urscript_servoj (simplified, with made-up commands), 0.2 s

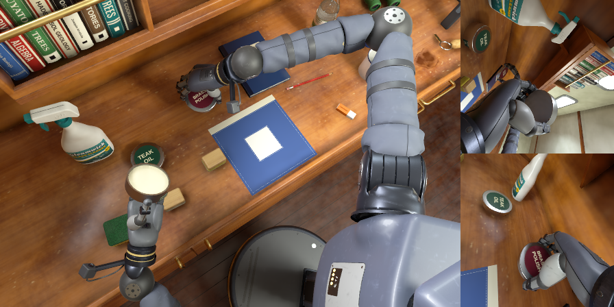R joints -19 95 8 114 66 -45 30, 491 -434 88, 4 -10 -99, 99 11 3, 85, tips 15 -2 125, 20 97 125, 4 99 125, -13 93 122, -27 95 107. L joints 32 2 -33 83 -53 48 -112, 523 -121 254, -21 -51 83, -39 83 41, 76, tips 14 -4 125, 22 -94 125, 4 -95 125, -13 -89 122, -28 -87 110. Torso joints 682. Camera 364 0 868, 1 -35 -94, -98 -21 6
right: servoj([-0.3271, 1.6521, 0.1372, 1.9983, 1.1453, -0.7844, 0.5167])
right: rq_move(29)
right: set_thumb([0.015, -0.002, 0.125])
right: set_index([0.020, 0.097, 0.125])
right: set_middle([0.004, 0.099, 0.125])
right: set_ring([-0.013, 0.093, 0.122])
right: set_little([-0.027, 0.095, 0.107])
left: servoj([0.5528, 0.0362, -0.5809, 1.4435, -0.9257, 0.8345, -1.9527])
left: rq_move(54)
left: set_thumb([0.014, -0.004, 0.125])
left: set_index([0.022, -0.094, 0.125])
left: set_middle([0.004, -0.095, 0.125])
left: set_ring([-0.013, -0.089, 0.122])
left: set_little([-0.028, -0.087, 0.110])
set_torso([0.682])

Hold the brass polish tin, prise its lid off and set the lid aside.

right: servoj([-0.5025, 1.7006, 0.1702, 1.9694, 1.0116, -0.6951, 0.6300])
right: rq_move(69)
right: set_thumb([0.017, 0.053, 0.117])
right: set_index([0.019, 0.063, 0.124])
right: set_middle([0.004, 0.080, 0.124])
right: set_ring([-0.012, 0.085, 0.122])
left: servoj([0.5512, 0.0363, -0.5802, 1.4427, -0.9247, 0.8361, -1.9547])
left: rq_move(94)
left: set_thumb([0.018, -0.058, 0.111])
left: set_index([0.020, -0.061, 0.122])
left: set_middle([0.004, -0.075, 0.123])
left: set_ring([-0.011, -0.081, 0.122])
set_torso([0.683])
